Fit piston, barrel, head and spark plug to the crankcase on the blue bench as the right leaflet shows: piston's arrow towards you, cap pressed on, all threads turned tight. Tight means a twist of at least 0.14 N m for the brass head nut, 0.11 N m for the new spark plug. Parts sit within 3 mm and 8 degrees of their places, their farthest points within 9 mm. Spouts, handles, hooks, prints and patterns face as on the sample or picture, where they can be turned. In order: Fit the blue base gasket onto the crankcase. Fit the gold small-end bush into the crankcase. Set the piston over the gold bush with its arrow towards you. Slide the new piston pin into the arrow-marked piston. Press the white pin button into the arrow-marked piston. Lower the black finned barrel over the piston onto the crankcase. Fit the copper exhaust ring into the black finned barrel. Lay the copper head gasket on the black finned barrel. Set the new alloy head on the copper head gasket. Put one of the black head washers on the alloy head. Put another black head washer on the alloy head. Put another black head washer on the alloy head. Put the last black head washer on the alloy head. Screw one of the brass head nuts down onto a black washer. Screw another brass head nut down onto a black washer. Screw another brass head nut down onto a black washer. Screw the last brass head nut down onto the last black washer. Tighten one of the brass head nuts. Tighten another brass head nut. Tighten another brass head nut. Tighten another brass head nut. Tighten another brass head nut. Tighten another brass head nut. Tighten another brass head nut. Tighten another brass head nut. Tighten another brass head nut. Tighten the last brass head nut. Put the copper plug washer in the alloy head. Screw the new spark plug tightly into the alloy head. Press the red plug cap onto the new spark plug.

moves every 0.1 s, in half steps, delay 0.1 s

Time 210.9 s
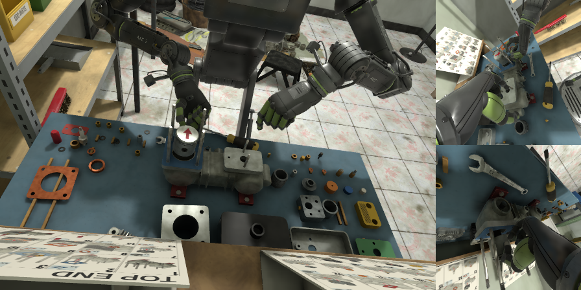C547 R501629373500502400565576502005t517533606i518561608m507544567r490542559l478540553e431611470 L555620380500600501595499531039t515490624i515416625m507457574r490460566l479461560e640597420

Rm500499504r500500503
Rm500499503r500500502l501500502
Rt500505500i501495500m500500502r500500503l501500503
hold
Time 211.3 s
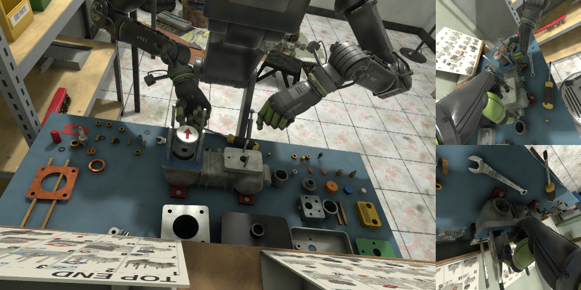C547 R501629374500502400565576502004t518533606i518561608m507543573r490541564l479539558e431612470 L555620380500600501595499531039t515490624i515416625m507457574r490460566l479461560e640597420

Ri501494499r500500501
Ri500495499
Ri500495500
Rt500501500
